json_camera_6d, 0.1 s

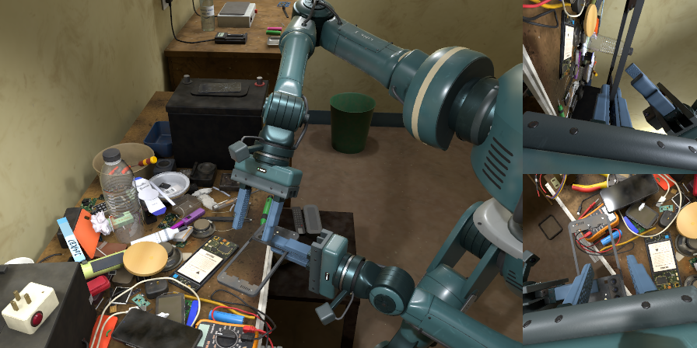R -15 95 816, -25 96 15, -85 -29 44, 51. L 32 128 838, -85 -29 44, -2 -81 -58, 4. Camera 704, -2 -82 -57
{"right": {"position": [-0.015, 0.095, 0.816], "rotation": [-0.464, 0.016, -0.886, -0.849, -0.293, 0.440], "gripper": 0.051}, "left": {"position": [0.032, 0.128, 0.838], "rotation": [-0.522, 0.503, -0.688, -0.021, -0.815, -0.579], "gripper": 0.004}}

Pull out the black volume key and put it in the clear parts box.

{"right": {"position": [-0.013, 0.094, 0.819], "rotation": [-0.430, -0.067, -0.901, -0.858, -0.281, 0.430], "gripper": 0.051}, "left": {"position": [0.032, 0.128, 0.838], "rotation": [-0.522, 0.504, -0.689, -0.021, -0.815, -0.580], "gripper": 0.000}}
